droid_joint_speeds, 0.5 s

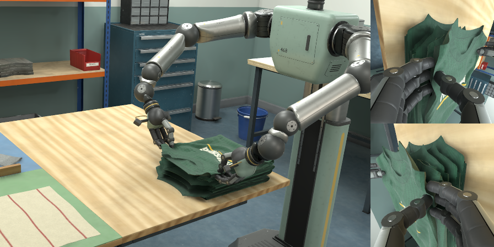R joints 81 28 -112 58 -30 46 -133, 653 -76 91, -4 75 -66, 3 -66 -75, 2, tips 0 -8 145, 23 1 146, 0 11 148, -23 2 146. L joints 81 42 -113 63 -31 48 -138, 641 210 93, 5 -75 -66, 4 -65 75, 3, tips 0 11 146, 23 -5 146, 0 -10 148, -23 -4 146. Torso joints 782. Base. Camera 1626 1265 733, -58 -75 -32, -80 59 8

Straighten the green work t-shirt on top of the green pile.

[0.07, 0.01, -0.04, 0.06, -0.06, -0.07, 0.01, 0.64, 0.000, -0.029, 0.000, 0.000, 0.032, -0.002, 0.000, 0.027, -0.001, 0.000, 0.029, -0.001, 0.07, 0.01, -0.05, 0.05, -0.06, -0.07, 0.00, 0.64, 0.000, 0.028, 0.002, 0.000, -0.028, 0.000, 0.000, -0.029, -0.001, 0.000, -0.027, -0.001, 0.000, 0.000, 0.000, 0.000]
